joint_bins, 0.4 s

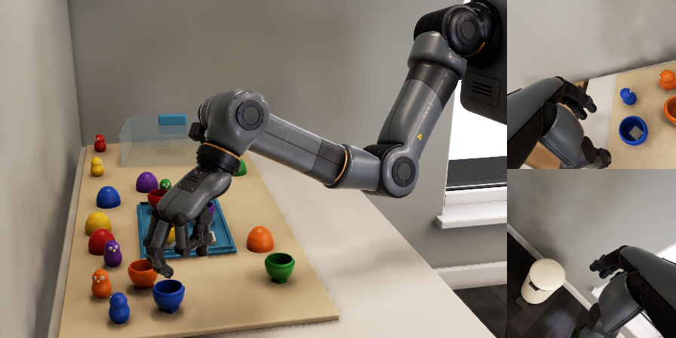R joints 3 0 -18 144 -11 -111 12, 428 -183 991, 0 0 -100, 100 0 0, 96, tips 17 -13 122, 29 106 123, 6 107 125, -18 107 121. L joints -19 32 95 86 3 -85 21, -129 801 939, 0 -1 -100, 43 -91 1, 57, tips 17 -10 123, 27 -83 124, 6 -84 124, -13 -40 67. Torso joints 651. Base. Camera -968 1015 1386, 88 -34 -34, -36 -93 -1

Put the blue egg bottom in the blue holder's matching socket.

128 128 128 128 128 128 128 255 128 128 128 128 128 128 128 128 128 128 128 128 132 128 122 123 123 134 133 152 128 128 128 128 128 128 128 128 128 128 128 128 128 128 128 128
